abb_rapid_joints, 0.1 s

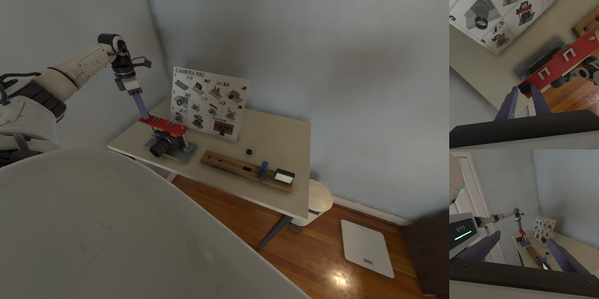R joints 32 40 1 101 -54 85 -29, 434 -165 1195, 2 100 -7, 94 -4 -34, 128. L joints 44 81 -32 60 -102 99 -42, 361 686 968, -1 -1 -100, -29 -96 1, 35. Torso joints 394. Base. Head 38 48. Camera 132 49 1362, 53 41 -74, 62 -79 0
T_ROB_R: MoveAbsJ [32.0,40.4,0.8,100.7,-53.7,85.5,-28.8], vmax, fine, tool0;
T_ROB_R: g_MoveTo 128.0;
T_ROB_L: MoveAbsJ [44.4,81.2,-32.1,60.5,-101.5,98.7,-41.8], vmax, fine, tool0;
T_ROB_L: g_MoveTo 35.0;
Set_torso [394.4];
Set_base [0.0,0.0,0.0];
Set_head [38.1,47.9];

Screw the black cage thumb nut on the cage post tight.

T_ROB_R: MoveAbsJ [32.0,40.5,0.9,100.8,-53.7,85.5,-28.8], vmax, fine, tool0;
T_ROB_L: MoveAbsJ [43.4,81.5,-31.3,60.9,-100.9,98.4,-12.6], vmax, fine, tool0;
T_ROB_L: g_MoveTo 34.6;
Set_base [-0.1,0.0,0.0];
